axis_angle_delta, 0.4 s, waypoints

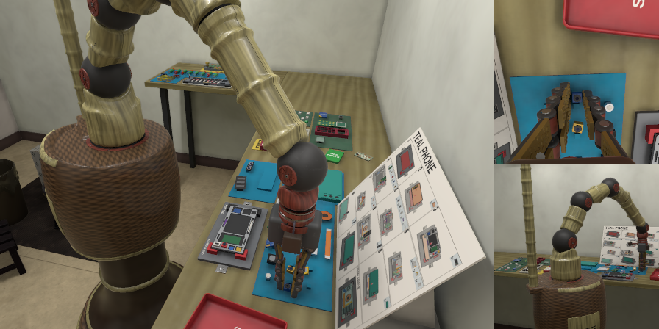R 239 -627 22, 0 0 -100, -74 67 0, 17. Camera -65 -991 577, 42 75 -51, 88 -48 2

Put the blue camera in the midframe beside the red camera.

position: 0.0 0.0 0.2; rotation: -0.53 -0.40 0.75 0.3; gripper: 0.9
